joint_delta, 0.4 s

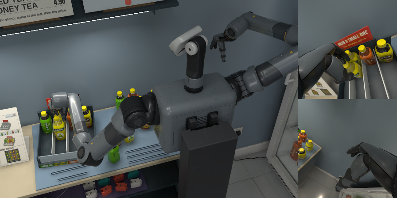R joints 49 130 -42 128 -73 47 -153, 441 -300 497, 0 0 -100, 100 -1 0, 96, tips 17 -13 122, 29 106 123, 6 107 125, -18 107 121. L joints 2 41 6 93 30 -62 18, 554 517 208, 1 0 -100, -96 -29 -1, 39, tips 17 -19 123, 26 -75 124, 6 -75 124, -13 -40 62. Torso joints 916. Camera -858 414 1476, 73 -19 -66, -28 -96 -3

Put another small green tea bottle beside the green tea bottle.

R499499500499499499500500t500500500 L333551522686743518209501t500501500i500500500m500501500r500500505
